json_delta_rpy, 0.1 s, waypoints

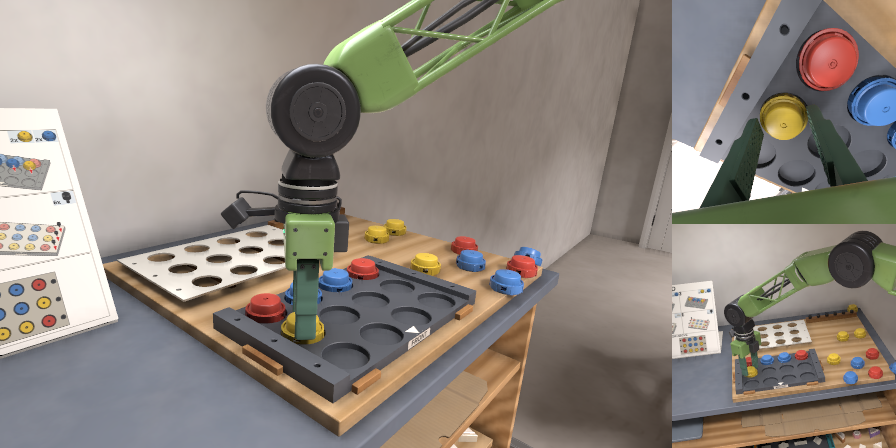R 1092 327 44, 0 0 -100, 22 -97 0, 48. Base. Camera 1021 793 301, 8 -96 -28, -99 -10 5

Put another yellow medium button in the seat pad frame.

{"arm": {"position": {"x": -1.7, "y": -7.3, "z": 18.1}, "rotation": {"roll": 0.3, "pitch": -0.3, "yaw": 0.0}, "grip": 0.52}}
